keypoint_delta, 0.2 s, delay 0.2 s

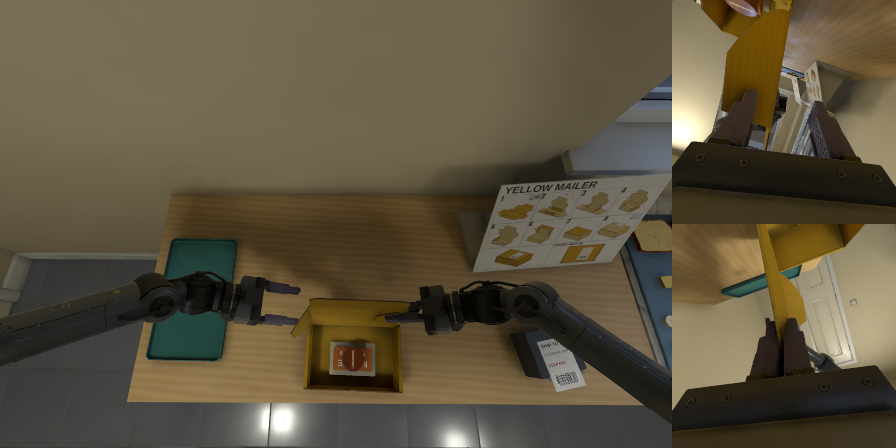R 123 737 67, -93 36 -6, 1 -15 -99, 9. L -98 737 86, 92 37 -7, 2 15 99, 59. Base. Head 0 69. Camera 1763, 0 93 36, 100 0 0

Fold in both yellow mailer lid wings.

R501499500501501500500504517 L560500497499494460500505537 B500500500 E501500
